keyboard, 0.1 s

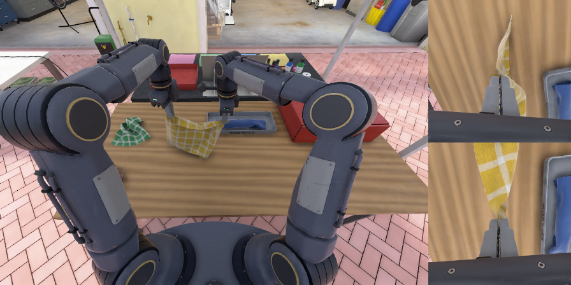R 42 450 472, -1 100 0, 0 0 100, 2. L -170 414 470, 0 100 0, 30 0 96, 2. Base. Head 0 52. Camera 693, 0 78 62, 100 0 0

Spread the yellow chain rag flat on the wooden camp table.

R> d7 r12 s9 x2 L> d6 r7 s9 q2 x2
